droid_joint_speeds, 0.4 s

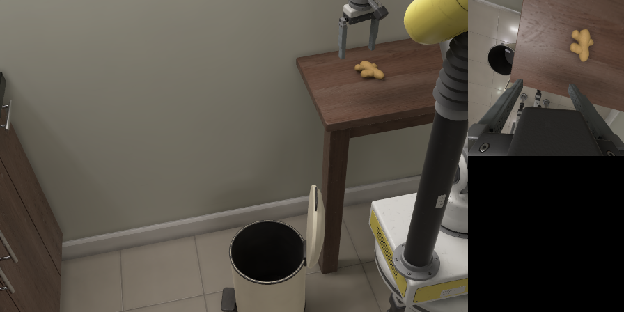R joints -3 35 2 83 -1 63 -6, 567 42 944, -1 0 -100, 19 -98 0, 80. Torso joints 224. Camera -673 540 1864, 71 -8 -70, -18 -98 -7

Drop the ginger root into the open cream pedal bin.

[0.28, 0.57, 0.08, -0.73, -0.07, 0.16, -0.68, 0.00, 0.000]
